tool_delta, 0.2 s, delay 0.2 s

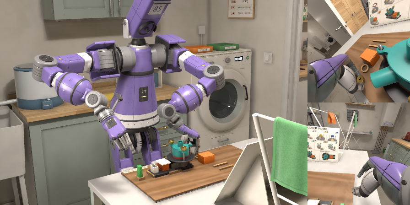R -97 500 1324, 46 88 12, 26 0 -97, 20, tips 15 23 125, 15 71 126, 7 43 74, -10 41 65. L 148 635 1601, 0 100 0, -99 0 -11, 10, tips 15 -29 124, 15 -64 125, 7 -43 71, -10 -40 63. Base. Camera 665, -1 24 97, 100 3 0

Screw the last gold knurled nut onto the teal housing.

R500500500500500500499t500501500i500499500m500500500r500500500 L504501452500500500490t501494499i501506499m500500495r500500497
